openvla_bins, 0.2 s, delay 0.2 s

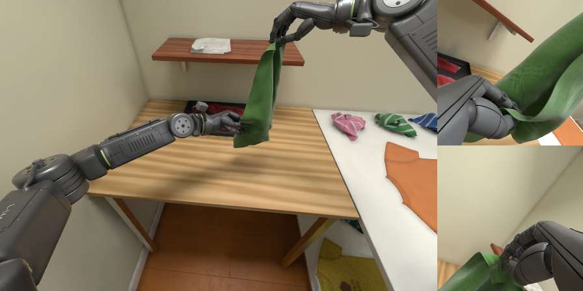R 136 -241 433, -53 37 76, -66 -75 -9, 0, tips 13 41 101, 19 50 105, 4 48 105, -10 44 102, -24 46 92. L 83 -60 574, 93 36 -1, -24 61 -76, 0, tips 15 -42 101, 20 -47 106, 4 -38 103, -10 -38 102, -23 -40 92. Base. Head 6 45. Camera 1470, 0 -71 -70

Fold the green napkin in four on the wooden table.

132 131 134 126 143 141 0 128 128 128 128 128 128 128 128 128 128 128 128 128 128 128 111 120 130 140 115 136 0 128 128 128 128 128 128 128 128 128 128 128 128 128 128 128 128 128 128 128 128
